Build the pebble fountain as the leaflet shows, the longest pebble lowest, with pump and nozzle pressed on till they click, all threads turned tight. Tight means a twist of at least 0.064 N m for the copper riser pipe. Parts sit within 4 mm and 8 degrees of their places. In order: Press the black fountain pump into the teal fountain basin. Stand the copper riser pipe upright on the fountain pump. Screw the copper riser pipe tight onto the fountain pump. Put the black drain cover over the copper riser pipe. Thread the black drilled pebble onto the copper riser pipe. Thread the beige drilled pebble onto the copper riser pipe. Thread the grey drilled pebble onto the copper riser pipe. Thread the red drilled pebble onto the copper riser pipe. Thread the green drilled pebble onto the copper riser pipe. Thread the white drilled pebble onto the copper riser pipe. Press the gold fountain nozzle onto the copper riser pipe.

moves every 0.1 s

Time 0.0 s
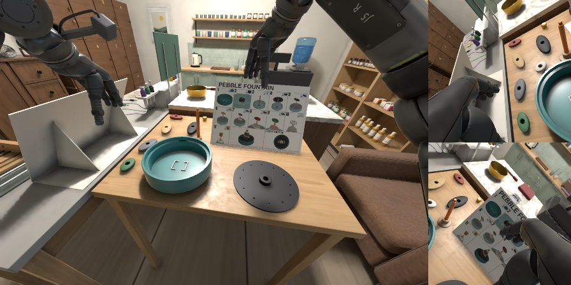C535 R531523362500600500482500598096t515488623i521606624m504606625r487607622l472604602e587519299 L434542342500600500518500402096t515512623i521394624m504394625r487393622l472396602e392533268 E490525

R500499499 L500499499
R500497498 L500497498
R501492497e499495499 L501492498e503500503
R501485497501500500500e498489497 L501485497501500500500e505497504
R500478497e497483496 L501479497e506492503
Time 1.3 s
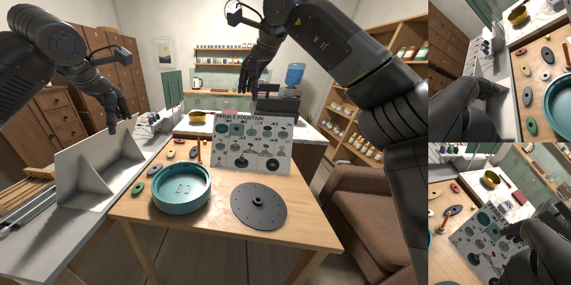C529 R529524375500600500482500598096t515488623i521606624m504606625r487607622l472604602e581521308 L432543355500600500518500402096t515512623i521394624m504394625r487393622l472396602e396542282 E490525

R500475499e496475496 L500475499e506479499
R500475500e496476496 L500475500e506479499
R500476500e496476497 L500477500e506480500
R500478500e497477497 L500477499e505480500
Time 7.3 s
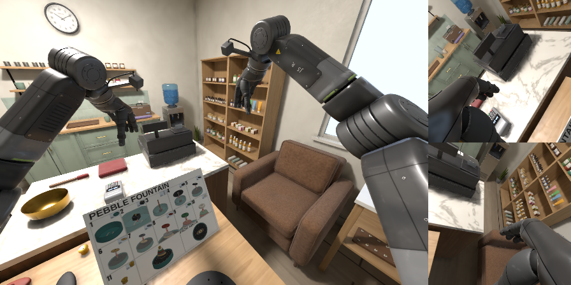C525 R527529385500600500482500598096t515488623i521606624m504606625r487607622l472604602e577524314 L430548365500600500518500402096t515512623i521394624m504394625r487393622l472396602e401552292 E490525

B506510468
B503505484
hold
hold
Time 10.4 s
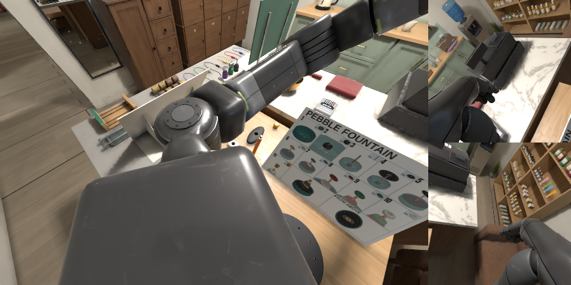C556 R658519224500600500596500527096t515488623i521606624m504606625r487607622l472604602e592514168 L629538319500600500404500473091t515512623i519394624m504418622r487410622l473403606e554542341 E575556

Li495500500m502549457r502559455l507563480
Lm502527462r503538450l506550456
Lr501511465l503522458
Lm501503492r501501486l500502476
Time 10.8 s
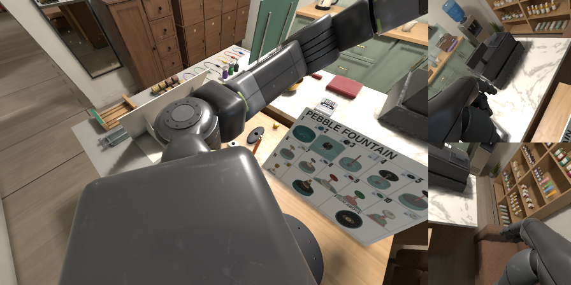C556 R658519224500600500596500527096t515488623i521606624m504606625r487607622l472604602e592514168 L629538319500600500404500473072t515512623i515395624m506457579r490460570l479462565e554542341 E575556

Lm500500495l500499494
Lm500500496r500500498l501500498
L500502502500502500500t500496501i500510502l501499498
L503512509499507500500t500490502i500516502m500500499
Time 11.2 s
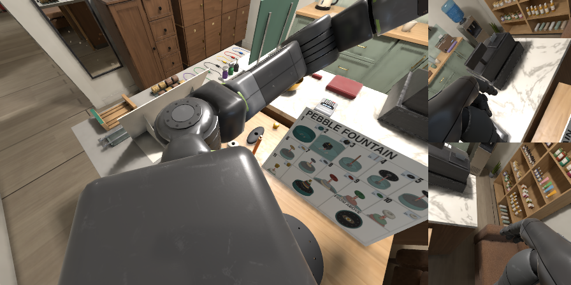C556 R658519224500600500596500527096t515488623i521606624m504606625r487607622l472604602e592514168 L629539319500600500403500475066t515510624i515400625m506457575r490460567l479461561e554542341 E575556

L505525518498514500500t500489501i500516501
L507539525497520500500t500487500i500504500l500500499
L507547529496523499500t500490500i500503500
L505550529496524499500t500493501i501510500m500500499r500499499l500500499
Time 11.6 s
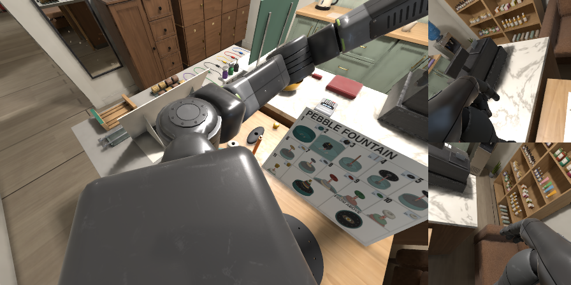C556 R658519224500600500596500527096t515488623i521606624m504606625r487607622l472604602e592514167 L632555329500600496400500503046t515495625i515411626m506457574r490460566l479461560e550553347 E575556

L502551527496525500500t500499500i500500499m500499500r500499500
L498552525497526500500t500494500i500504500m500500499
L495552523497525501500t499500499i499496500m500500501
L493552521497525501500
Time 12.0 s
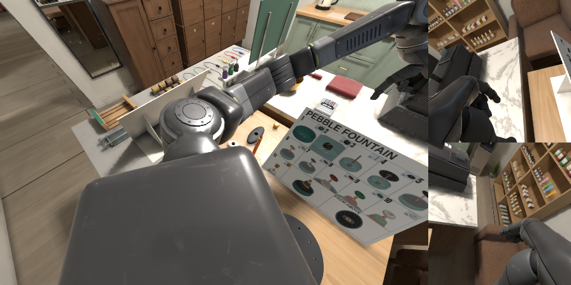C556 R658519224500600500596500527096t515488623i521606624m504606625r487607622l472604602e592514167 L632574338497600492406500534041t515491625i515415625m506456574r490460566l479461559e545564350 E575556

L490553519497525501500t500502500
L487554517497525501500t500501500i500499500
L484553514498524502500
L481552512498523502500m500500499
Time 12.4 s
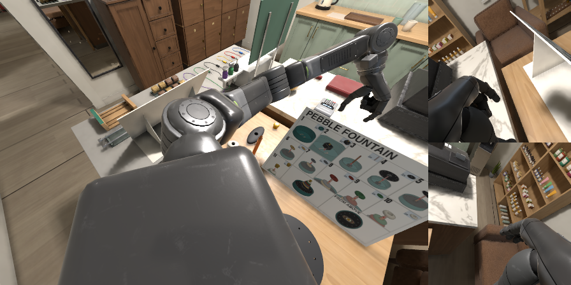C556 R658519224500600500596500527096t515488623i521606624m504606625r487607622l472604602e592514167 L627597346491599490423500564044t515494624i515413626m506457575r490460566l479461559e544571349 E575556

L478552510498519502500
L475551508
L473551506500503500500e474528510
L471550505
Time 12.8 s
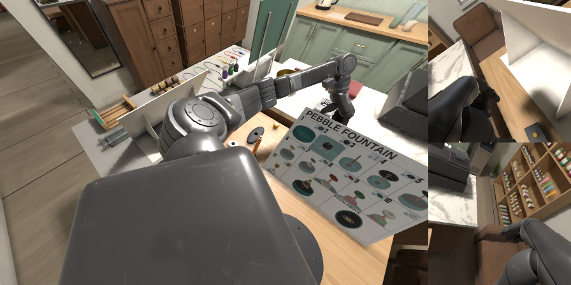C556 R658519224500600500596500527096t515488623i521606624m504606625r487607622l472604602e591514167 L616621350488599489435500576044t515494624i515413626m506456574r490460566l479461559e538581350 E575556

L473546503
L480538500
L488525499
L494512498
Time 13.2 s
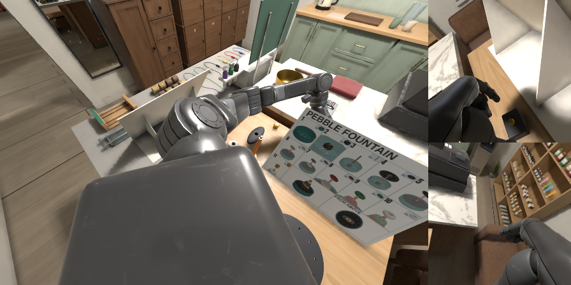C556 R658519224500600500596500527096t515488623i521606624m504606625r487607622l472604602e592514167 L609636350488599489435500576044t515494624i515413626m506457574r490460566l479461559e530589352 E575556

hold
hold
hold
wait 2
L499497499
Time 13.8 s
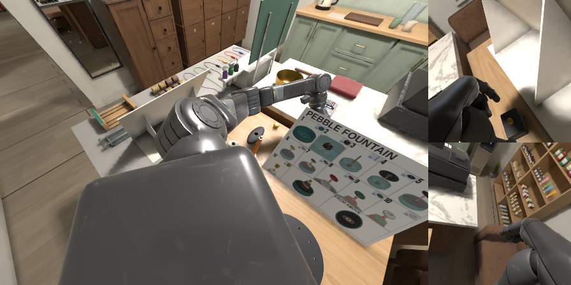C556 R658519224500600500596500527096t515488623i521606624m504606625r487607622l472604602e592514167 L609636350488599489435500576044t515494624i515413626m506457574r490460566l479461559e529590352 E575556

hold
hold
hold
L499508498
L499518497501501500500
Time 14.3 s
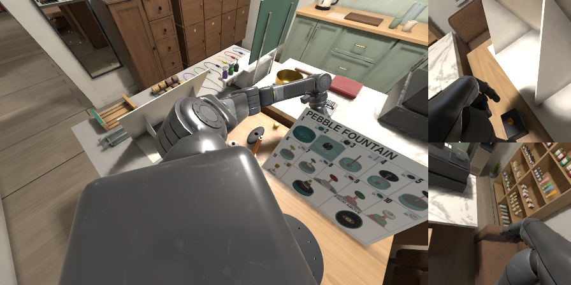C556 R658519224500600500596500527096t515488623i521606624m504606625r487607622l472604602e592514167 L609636350488599489435500576044t515494624i515413626m506457574r490460566l479461559e529590352 E575556

L499523497
L500521498
L499519498
L498516499
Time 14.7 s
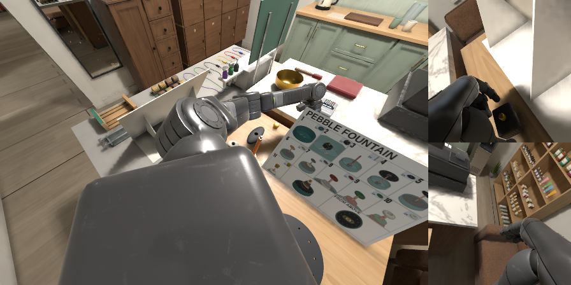C556 R658519224500600500596500527096t515488623i521606624m504606625r487607622l472604602e592514167 L609646350488599490436500577044t515494624i515413626m506457574r490460566l479461559e530593350 E575556

L499509499
L499503499
hold
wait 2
Lt500496500i500504500
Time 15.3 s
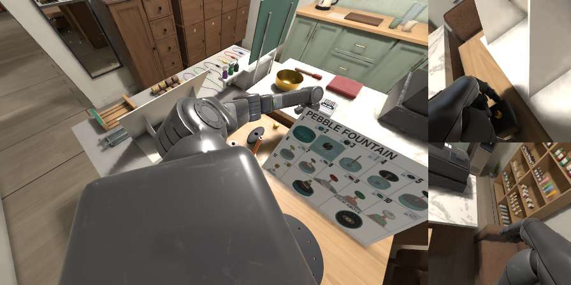C556 R658519224500600500596500527096t515488623i521606624m504606625r487607622l472604602e592514167 L609649349488599490436500577044t515494624i515413626m506457574r490460566l479461559e530594349 E575556

hold
L500499500t500496500i500504500
Lt500496500i500504500
Lt500496500i500505500
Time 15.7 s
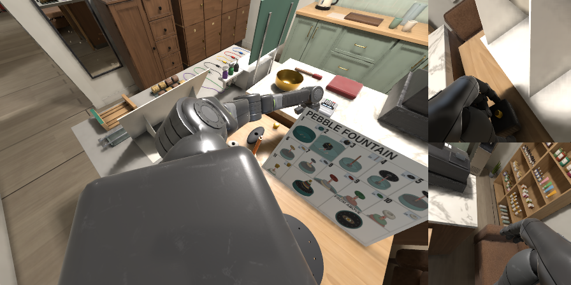C556 R658519224500600500596500527096t515488623i521606624m504606625r487607622l472604602e592514167 L609649350488599490436500577036t515488624i515418626m506457574r490460566l479461559e531594349 E575556

Li500505500
Lt500497500i500505500
L499498499t500497500i500505500
Lt500496500i500502500
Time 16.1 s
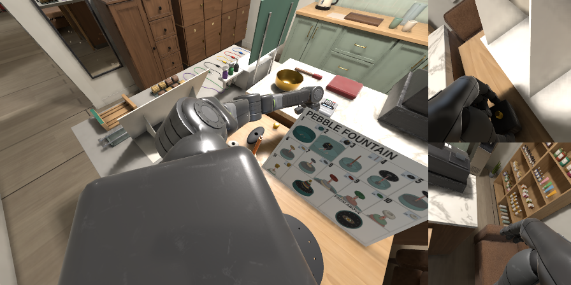C556 R658519224500600500596500527096t515488623i521606624m504606625r487607622l472604602e592514167 L609649350488599490436500577030t515485624i515423626m506457574r490460566l479461559e530594349 E575556

Lt500496500i500499500
Lt501493499i501509498r500500499
Lt502477495i503526493m500500498r500500497l500500498
Lt504463488i506540485m500500497
Lt504458485i506541483m500500497r500500497l501500497
L499493499t504457484i507542483m500500497r500500497
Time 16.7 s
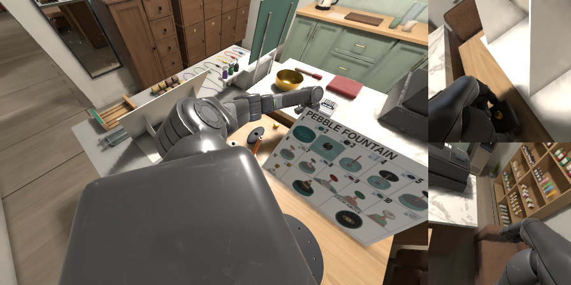C556 R658519224500600500596500527096t515488623i521606624m504606625r487607622l472604602e592514167 L609649350488599490436500577026t515482624i514426625m506456571r490460563l479461557e530594349 E575556

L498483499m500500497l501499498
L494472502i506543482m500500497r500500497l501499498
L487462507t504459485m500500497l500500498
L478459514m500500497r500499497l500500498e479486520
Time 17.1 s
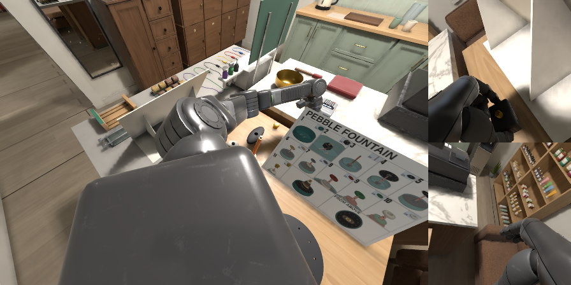C556 R658519224500600500596500527096t515488623i521606624m504606625r487607622l472604602e592514167 L607639351488599491436499577025t515481624i516425625m506456567r490460560l479460554e527592352 E575556

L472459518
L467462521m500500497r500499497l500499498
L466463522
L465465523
